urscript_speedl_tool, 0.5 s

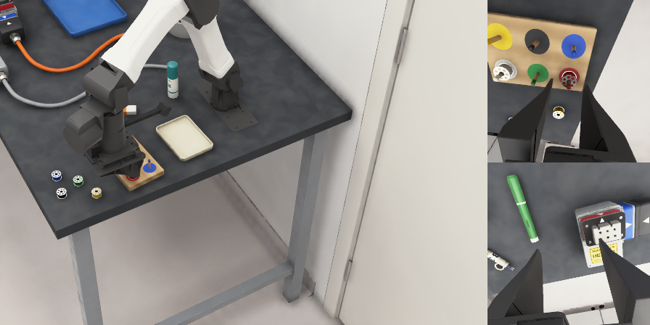R -583 1188 1764, 7 100 0, 48 -3 -88, 75. L -177 1259 1172, -2 100 1, 54 2 -84, 40. Camera 2104, 3 73 69, 100 -5 0

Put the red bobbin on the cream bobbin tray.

speedl(in_tool([0.000, 0.000, 0.000, 0.00, 0.00, 0.00]), a=5) # right
rq_move(0) # right
speedl(in_tool([-0.002, 0.000, 0.020, 0.00, 0.00, 0.00]), a=5) # left
rq_move(119) # left
